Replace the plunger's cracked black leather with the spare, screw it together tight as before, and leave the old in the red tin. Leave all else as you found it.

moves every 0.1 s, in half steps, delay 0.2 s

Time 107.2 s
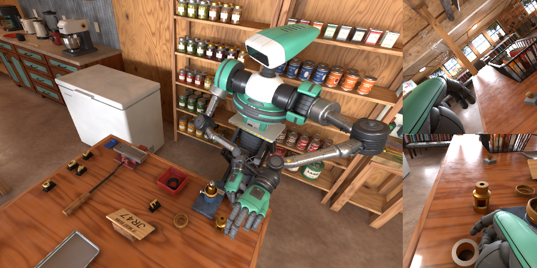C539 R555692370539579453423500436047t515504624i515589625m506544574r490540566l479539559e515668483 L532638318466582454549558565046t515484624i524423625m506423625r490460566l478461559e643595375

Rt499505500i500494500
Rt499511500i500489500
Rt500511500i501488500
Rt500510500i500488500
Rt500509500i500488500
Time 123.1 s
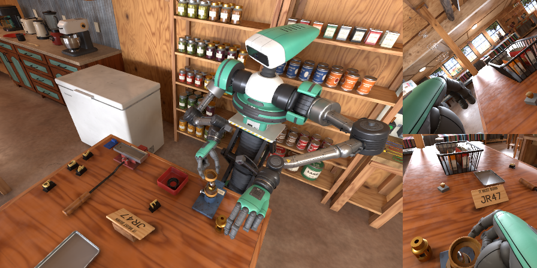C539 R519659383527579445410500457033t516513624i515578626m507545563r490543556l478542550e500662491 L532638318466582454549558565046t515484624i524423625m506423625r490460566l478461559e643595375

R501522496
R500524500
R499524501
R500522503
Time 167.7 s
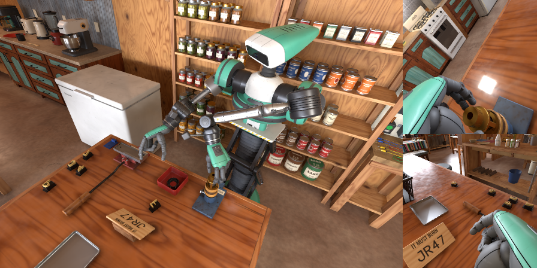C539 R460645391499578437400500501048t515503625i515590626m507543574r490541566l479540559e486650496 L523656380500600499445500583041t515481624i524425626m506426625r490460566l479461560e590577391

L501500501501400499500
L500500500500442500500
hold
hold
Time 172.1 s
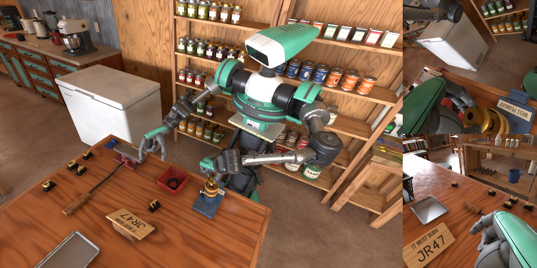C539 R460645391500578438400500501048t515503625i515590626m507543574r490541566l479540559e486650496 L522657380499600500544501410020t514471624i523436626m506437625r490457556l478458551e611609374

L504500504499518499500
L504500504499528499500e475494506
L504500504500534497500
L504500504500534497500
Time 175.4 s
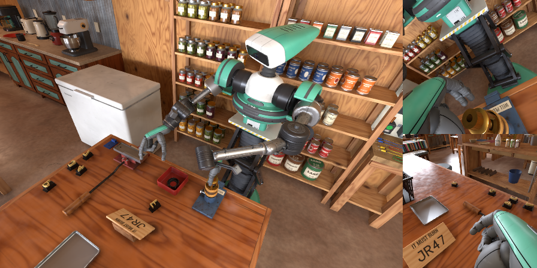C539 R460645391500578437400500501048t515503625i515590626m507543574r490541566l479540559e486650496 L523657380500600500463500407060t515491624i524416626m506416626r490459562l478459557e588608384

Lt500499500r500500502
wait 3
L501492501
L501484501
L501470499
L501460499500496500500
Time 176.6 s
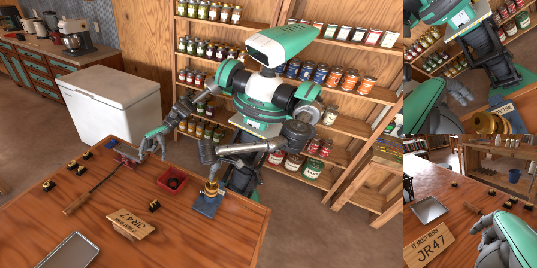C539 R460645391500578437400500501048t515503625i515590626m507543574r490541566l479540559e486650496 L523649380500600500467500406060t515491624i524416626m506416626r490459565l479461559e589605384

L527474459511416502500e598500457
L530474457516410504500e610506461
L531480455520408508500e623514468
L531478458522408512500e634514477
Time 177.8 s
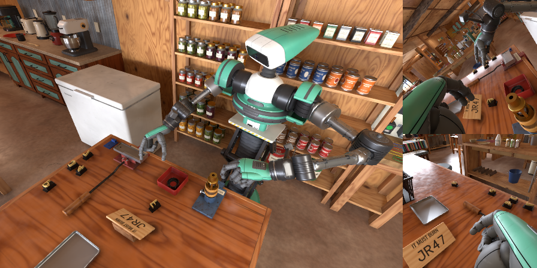C539 R460645391500578438400500501048t515503625i515590626m507543574r490541566l479540559e486651495 L537635359461592510588540474060t515491624i524416626m506416626r490459565l479461559e656608378

L504494496500482511500
hold
hold
hold
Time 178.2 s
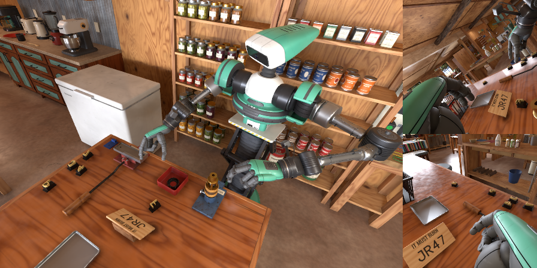C539 R460645391500578437400500501048t515503625i515590626m507543574r490541566l479540559e486651495 L540632355444583497583556504060t515491624i524416626m506416626r490459565l479461559e666609383

hold
hold
hold
hold
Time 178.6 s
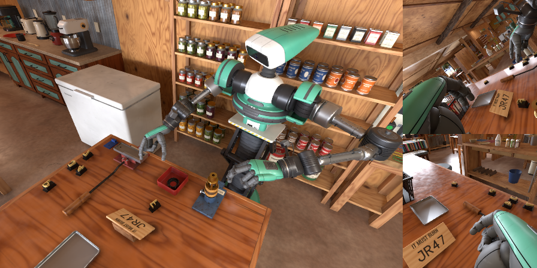C539 R460645391500578437400500501048t515503625i515590626m507543574r490541566l479540559e486651495 L540632355444582496582557505060t515491624i524416626m506416626r490459565l479461559e666609383

hold
hold
hold
hold
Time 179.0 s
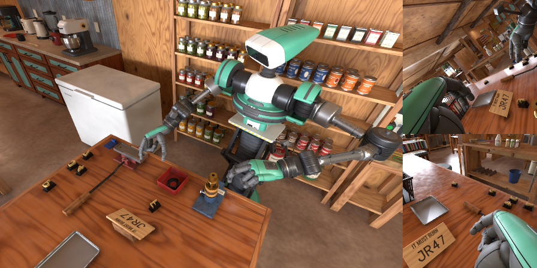C539 R460645391500578437400500501048t515503625i515590626m507543574r490541566l479540559e486651495 L540632355444583496582557505060t515491624i524416626m506416626r490459565l479461559e666609383

done
